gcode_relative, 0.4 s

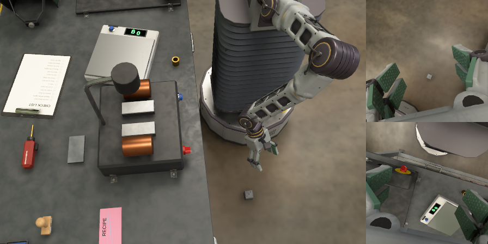R 298 -71 1273, 1 0 -100, 0 100 0, 112. L 99 653 753, -30 42 -86, 77 64 4, 90. Camera 425 1177 2134, 0 -47 -89, -100 8 -4

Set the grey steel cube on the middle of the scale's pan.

T1 G91 G1 X0.4 Y0.1 Z-0.1
T2 G91 G1 X-13.9 Y-17.9 Z-91.4 A1.6 B1.9 C-15.0 S90.0
